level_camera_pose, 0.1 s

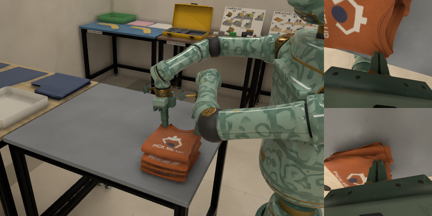R 29 579 997, 9 99 -10, 36 6 93, 3. L 151 579 946, -11 99 -2, 35 6 93, 2. Base. Camera 686, 1 45 89, 100 -3 0
R507645499509599490536506593003 L538645486489599498535506593002 B500500500

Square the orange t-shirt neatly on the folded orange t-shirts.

R507646500510599494536502593004 L538646487490600502536501593004
